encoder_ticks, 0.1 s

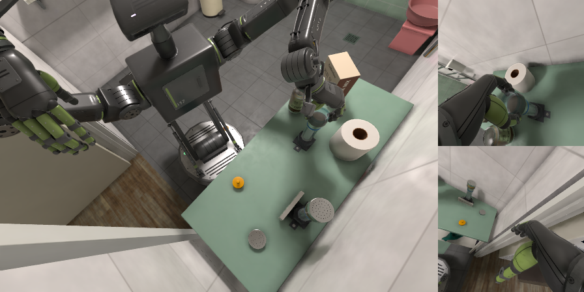R joints 165 50 -92 91 -64 115 -133, 277 -257 450, 0 0 -100, 100 0 0, 96, tips 15 -12 123, 21 106 124, 4 106 125, -13 107 122, -28 104 102. L joints 144 43 -128 108 91 -93 105, 465 281 187, -1 0 -100, -60 -80 0, 49, tips 15 -14 124, 24 -78 125, 6 -79 126, -10 -43 56, -22 -42 51. Torso joints 303. Camera 615 -92 743, -40 10 -91, 52 84 -14
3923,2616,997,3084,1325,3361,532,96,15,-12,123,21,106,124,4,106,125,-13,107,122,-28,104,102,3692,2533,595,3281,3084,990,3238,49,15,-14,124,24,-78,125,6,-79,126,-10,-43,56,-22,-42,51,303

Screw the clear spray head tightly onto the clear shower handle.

3924,2616,997,3084,1326,3361,532,96,15,-12,123,21,106,124,4,106,125,-13,107,122,-28,104,102,3682,2621,644,3325,3031,1049,3069,34,15,-40,119,22,-65,123,6,-65,122,-11,-42,56,-22,-42,51,303
